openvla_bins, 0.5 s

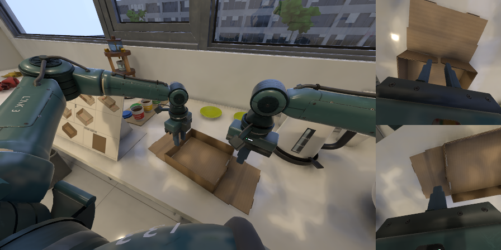R 165 106 389, 0 78 63, -82 -36 45, 0. L -34 64 533, 0 78 62, 58 -51 64, 32. Base. Head 20 38. Camera 437, 0 -78 -62

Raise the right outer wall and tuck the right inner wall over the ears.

165 164 120 128 140 138 0 128 128 128 128 128 128 83 128 128 128 128 128
